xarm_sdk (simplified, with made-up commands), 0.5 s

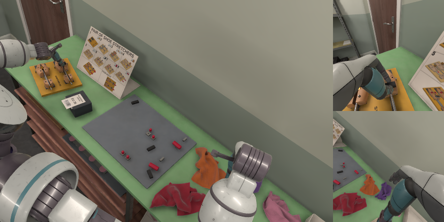R 465 -672 458, 0 0 -100, 100 0 0, 119, tips 21 -14 152, 30 130 154, 6 130 155. L 883 535 89, 37 -25 -89, -49 -87 4, 2, tips 21 -42 153, 24 -74 155, 9 -55 78. Base. Camera -152 -605 1303, 64 23 -74, 46 -88 13
right.set_servo_cartesian([465.1, -672.0, 458.4, 179.9, 0.0, 90.0])
right.set_gripper_position(850)
right.move_thumb(21.3, -13.6, 151.9)
right.move_index(30.0, 129.6, 153.6)
right.move_middle(5.7, 130.3, 154.5)
left.set_servo_cartesian([882.8, 534.9, 88.9, 177.5, -26.4, -28.1])
left.set_gripper_position(14)
left.move_thumb(21.3, -42.2, 152.6)
left.move_index(23.8, -73.8, 155.4)
left.move_middle(8.5, -55.4, 78.4)
base.move(0.0, 0.0, 0.0)

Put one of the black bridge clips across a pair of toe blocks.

right.set_servo_cartesian([465.2, -672.1, 458.4, 179.9, 0.0, 90.0])
left.set_servo_cartesian([882.9, 534.5, 78.2, 177.9, -26.6, -27.9])
left.set_gripper_position(1)
left.move_thumb(22.1, -49.1, 150.8)
left.move_index(24.8, -65.8, 153.2)
